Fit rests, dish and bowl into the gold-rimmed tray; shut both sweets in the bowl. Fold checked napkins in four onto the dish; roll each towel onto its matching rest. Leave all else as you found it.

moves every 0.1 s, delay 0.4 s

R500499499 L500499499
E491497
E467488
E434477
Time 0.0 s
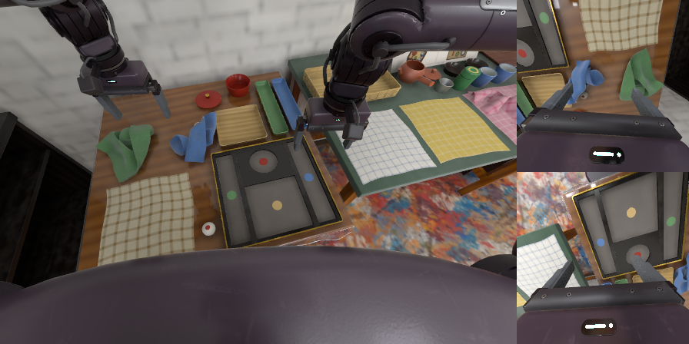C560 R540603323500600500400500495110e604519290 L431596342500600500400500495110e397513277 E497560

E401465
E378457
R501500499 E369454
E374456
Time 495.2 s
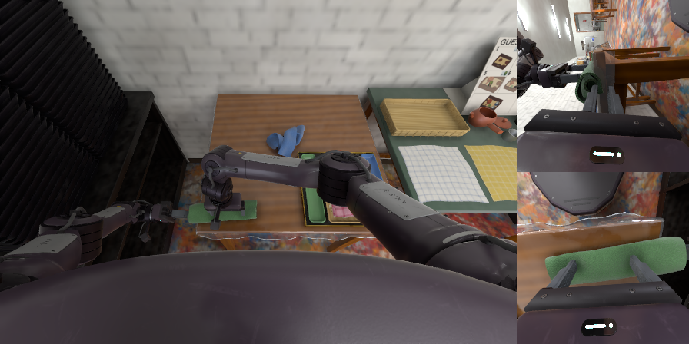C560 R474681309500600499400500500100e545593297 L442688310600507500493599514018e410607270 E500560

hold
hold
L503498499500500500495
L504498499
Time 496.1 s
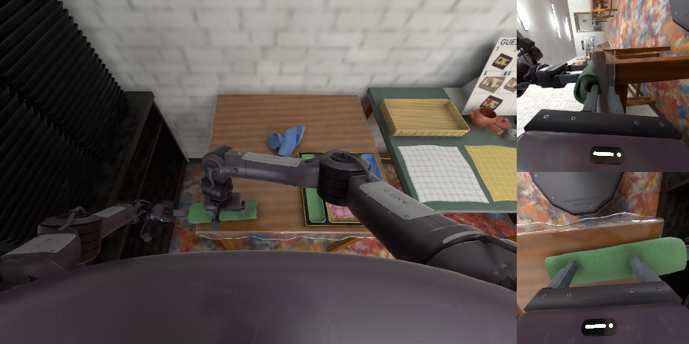C560 R474681309500600499400500500100e545593297 L443688311600507500493599514018e410607270 E500560

L503500499500500500497
hold
L502500498500500501497
hold
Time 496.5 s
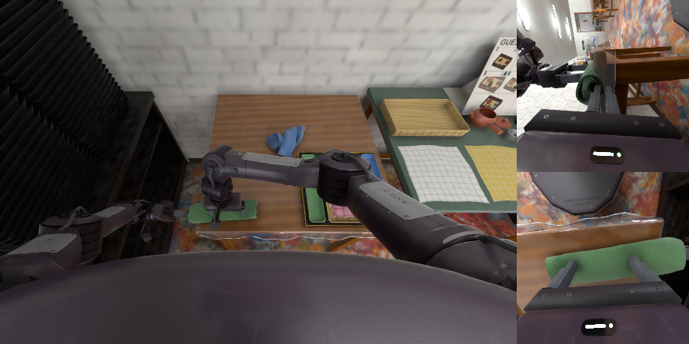C560 R474681309500600500400500500100e545593297 L443688311600506500494599514009e410607270 E500560

hold
L503499499
hold
hold
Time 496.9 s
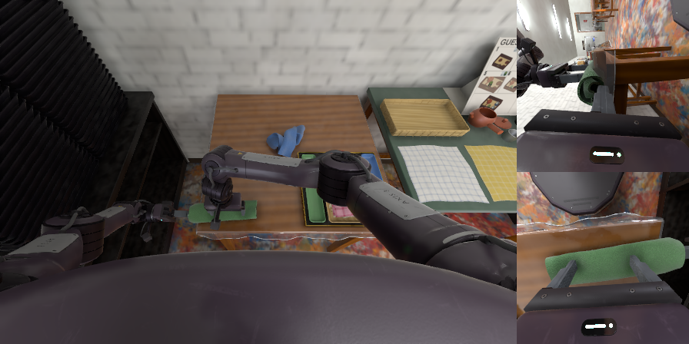C560 R474681309500600499400500500100e545593297 L443688311600506500494599514000e411607270 E500560

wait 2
L500499498500500500520
L496499498
L491498498
L487497498
L487496497
L489493497e499501496
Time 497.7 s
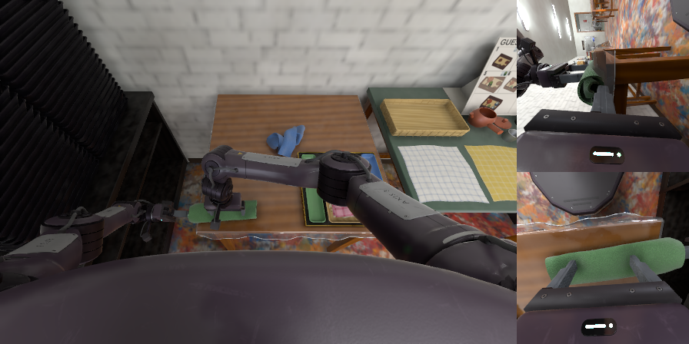C560 R474681309500600500400500500100e545593297 L443688311600506500494599514000e411607270 E500560

L490490498e476490493
L492488498e469484493
L494489499
L497492499
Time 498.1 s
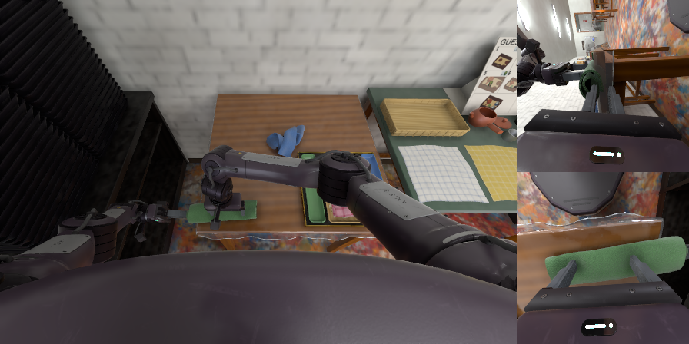C560 R474681309500600499400500500100e545593297 L437688310600506500494599514020e416610270 E500560

L500495499
L500497499
L501498499
hold
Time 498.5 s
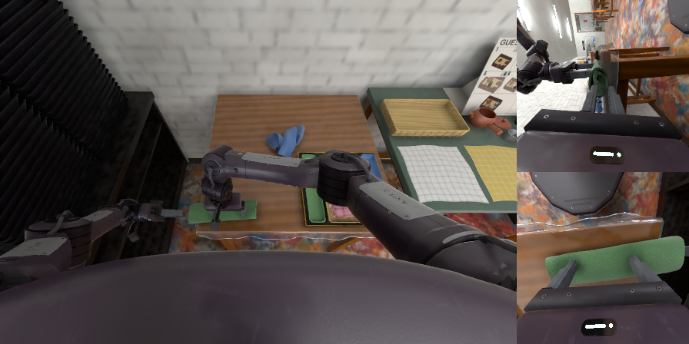C560 R475681309500600500400500500100e545593297 L433684310600506500494599514020e406605268 E500560

hold
R502500501
R502500503
R502500506
R502500507501500500500
R502500508
